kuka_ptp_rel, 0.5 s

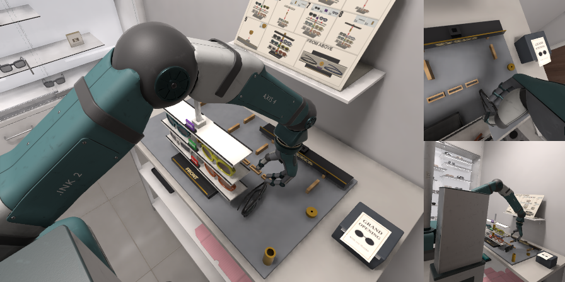R joints 99 51 80 54 56, 7 -551 128, 56 32 -76, -72 -27 -64, 27, tips 16 26 124, 21 67 125, 4 70 125. Torso joints 719. Base. Camera -238 -161 712, 55 -44 -71, -65 -76 -3

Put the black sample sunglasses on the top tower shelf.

PTP_REL {A1 1.41, A2 2.79, A3 -0.41, A4 -0.73, A5 1.50}
GRIP(24.6)
SET_thumb({thumb_x -0.4, thumb_y 1.4, thumb_z -0.4})
SET_index({index_x 0.0, index_y -0.1, index_z 0.3})
